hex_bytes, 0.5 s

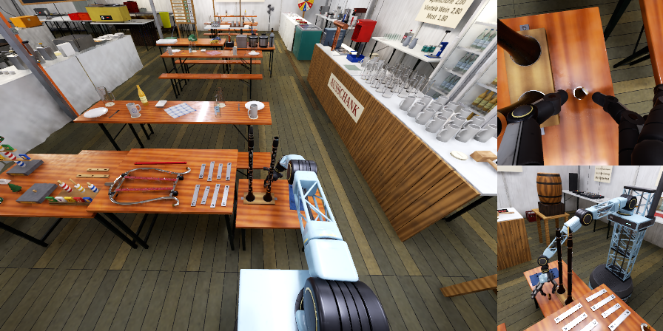R 150 1131 918, -39 92 10, 23 -1 97, 44, tips 0 -34 176, 30 125 157, 0 32 178, -30 125 157. Base. Camera 1207, 0 71 70, 100 0 0

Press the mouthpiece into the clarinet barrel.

7DF7F99138107FF7FFDB88008A87FF8008008008007607FF800800800800800800
